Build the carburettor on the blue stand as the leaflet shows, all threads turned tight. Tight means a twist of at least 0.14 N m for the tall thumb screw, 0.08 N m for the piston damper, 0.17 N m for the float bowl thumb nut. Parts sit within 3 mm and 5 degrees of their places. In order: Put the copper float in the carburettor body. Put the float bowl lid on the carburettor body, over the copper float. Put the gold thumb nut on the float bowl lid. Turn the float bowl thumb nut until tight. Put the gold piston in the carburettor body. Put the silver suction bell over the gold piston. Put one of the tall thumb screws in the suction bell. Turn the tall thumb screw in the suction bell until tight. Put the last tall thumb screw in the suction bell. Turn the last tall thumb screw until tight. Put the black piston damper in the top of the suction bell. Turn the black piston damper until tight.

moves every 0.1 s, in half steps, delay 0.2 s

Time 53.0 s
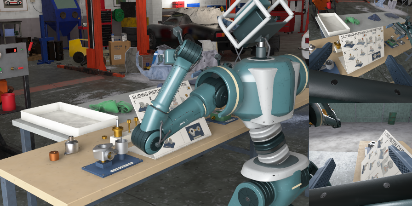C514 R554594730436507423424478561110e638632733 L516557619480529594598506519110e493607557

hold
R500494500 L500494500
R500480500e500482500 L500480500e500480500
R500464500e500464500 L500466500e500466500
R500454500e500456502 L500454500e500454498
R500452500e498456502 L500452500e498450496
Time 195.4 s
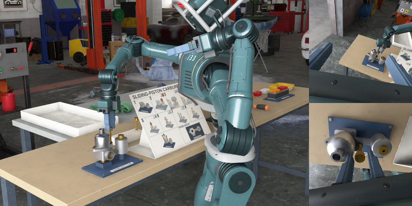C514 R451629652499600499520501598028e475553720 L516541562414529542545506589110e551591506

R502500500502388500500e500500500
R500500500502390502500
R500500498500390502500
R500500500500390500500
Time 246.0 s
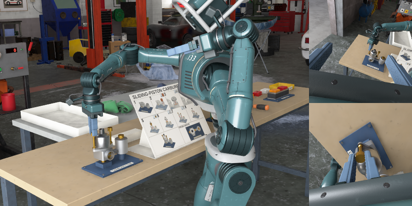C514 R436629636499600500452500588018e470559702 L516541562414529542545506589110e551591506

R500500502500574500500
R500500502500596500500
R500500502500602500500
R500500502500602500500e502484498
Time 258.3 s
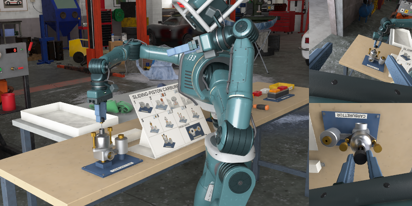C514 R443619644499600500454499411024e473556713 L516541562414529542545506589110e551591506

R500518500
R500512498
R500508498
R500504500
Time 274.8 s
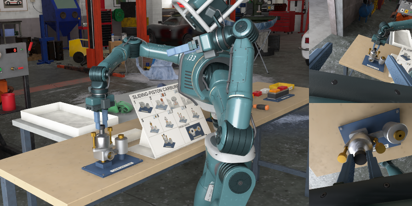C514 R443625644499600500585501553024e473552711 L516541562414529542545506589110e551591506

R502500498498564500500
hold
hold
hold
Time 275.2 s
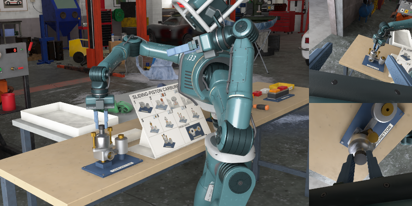C514 R443625644499600500600501506024e473551710 L516541562414529542545506589110e551591506

R502500498500500500510
hold
hold
hold
R498500502498476500500
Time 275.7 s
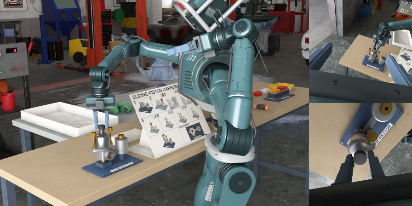C514 R444625644499600500600501506034e473551710 L516541562414529542545506589110e551591506

R498500502500436500500
R500500500500408500500e500504502
R500500498500400500500
R500500500500398500500
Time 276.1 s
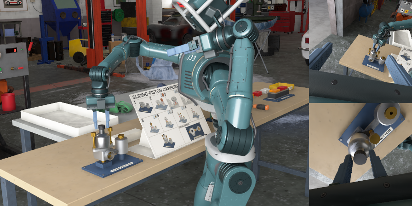C514 R443625644499600500593501537034e473552711 L516541562414529542545506589110e551591506

R500500500500400500500
R500500500500400500500
R500500500500398502500
R500500500500398502500
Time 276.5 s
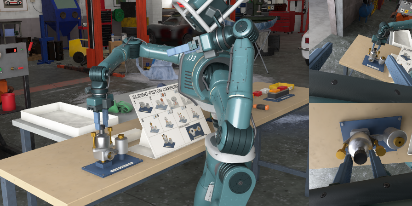C514 R443625644499600500542501591034e473554711 L516541562414529542545506589110e551591506

R500500500500400500500
R500500500500398500500e500500500
R500500500500398500500
R500500500500398500500
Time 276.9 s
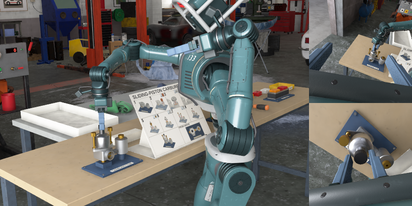C514 R443625644499600499467500594034e473555712 L516541562414529542545506589110e551591506

R500500500500400500500
R498500500500400502500
R500500500500400502500
R502500500500398500500
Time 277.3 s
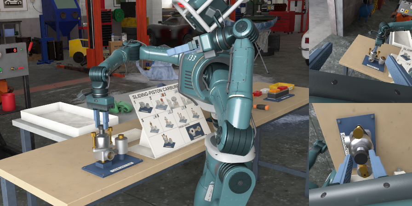C514 R443625644499600500411499545034e472557712 L516541562414529542545506589110e551591506

R500500500500398500500
R498500500500398500500
R500500500500400500500
R500500500500400500500e500496498
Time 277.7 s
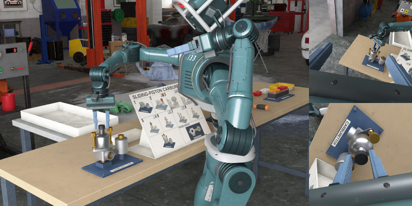C514 R443625644499600499405498470034e472559713 L516541562414529542545506589110e551591506

R500500500500400500500
R500500500500420500500
R500500500500462500500
hold
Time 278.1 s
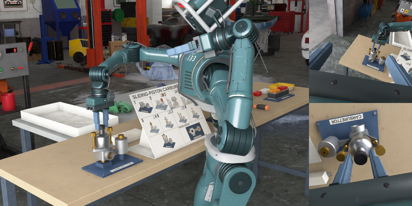C514 R443624644499600499450499413034e472559713 L516541562414529542545506589110e552591505

hold
R500500500500500500485
hold
hold
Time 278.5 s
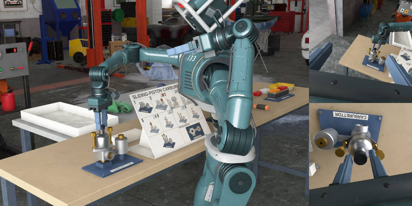C514 R443625644499600499458499409034e472559713 L516541562414529542545506589110e552591505

hold
hold
R500500500500500500494
R500500500500524500500
R500500500500568500500
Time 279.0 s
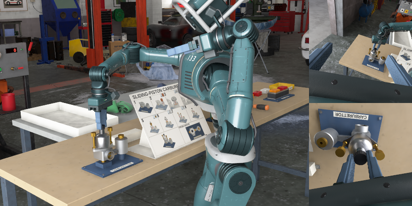C514 R443625644499600499458499409024e472559713 L516541562414529542545506589110e552591506

R500500500500598500500
R500500500500606500500
R500500500500606500500
R500500500500608500500
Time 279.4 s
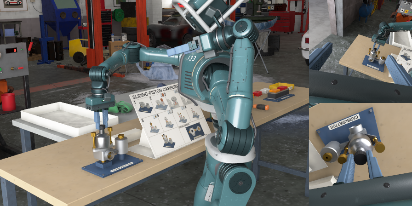C514 R443625644499600499412499452024e472558713 L516541562414529542545506589110e552591505

R500500500500608500500e500492498
R502500500500606498500
R502500500500606498500
R502500500500608500500
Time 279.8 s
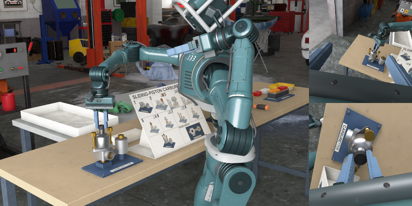C514 R443625644499600500405499531024e472557712 L516541562414529542545506589110e551591506

R502500500500608500500e502488500
R502500500498608498500
R502500500498608498500
R502500500500608498500
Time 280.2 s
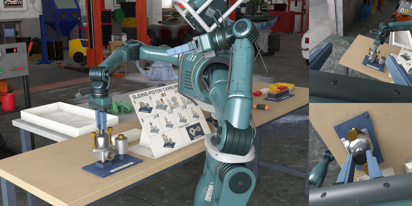C514 R443625644498600500457500590024e473555712 L516541562414529542545506589110e551591506

R502500500500608500500
R502500500498606500500e502486500
R502500500498606498500
R502500498498608498500
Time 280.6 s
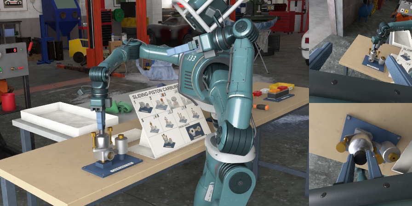C514 R443625644498600500536501593024e473554711 L516541562414529542545506589110e551591506

R502500498500600500500
R502500498500590500500
R502500498498576500500
R502500498498564500500
